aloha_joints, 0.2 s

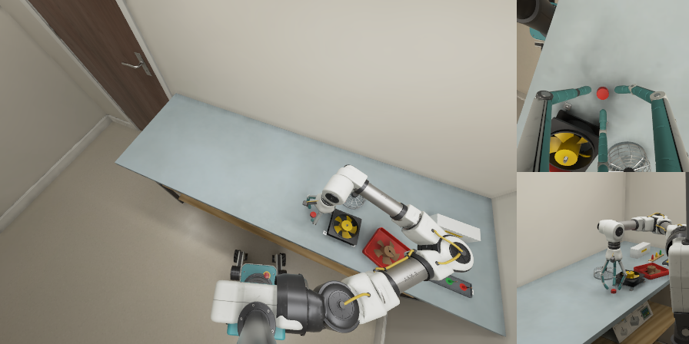R joints 86 70 -78 127 -90 95 -104, 378 -245 36, 0 0 -100, 94 -34 0, 54, tips 0 -33 200, 29 17 199, -29 17 199. Torso joints 279. Base. Camera 123 -4 934, 45 4 -89, 8 -100 -1
[1.509, 1.229, -1.353, 2.214, -1.573, 1.659, -1.813, 0.31, 0.000, -0.033, 0.200, 0.029, 0.017, 0.199, -0.029, 0.017, 0.199, 0.279, 0.000, 0.000, 0.000]

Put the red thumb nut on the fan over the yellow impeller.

[1.502, 1.230, -1.357, 2.215, -1.581, 1.653, -1.814, 0.25, 0.000, -0.028, 0.200, 0.025, 0.014, 0.199, -0.025, 0.014, 0.199, 0.279, 0.000, 0.000, 0.000]
